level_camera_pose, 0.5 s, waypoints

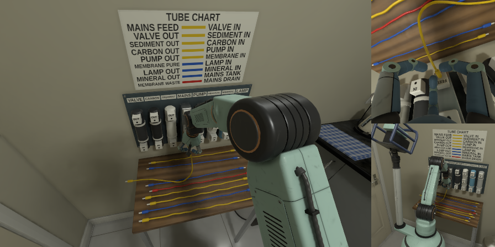R 24 557 530, -5 97 25, -76 -20 62, 26, tips 0 -21 132, 18 11 133, -18 11 133. Base. Head -8 36. Camera 1547, 0 59 81, 100 0 0
R506639382495597525424480562026t500500500i500500500m500500500 B500500500 E500500

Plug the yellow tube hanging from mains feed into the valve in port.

R480635370491597524411482542026
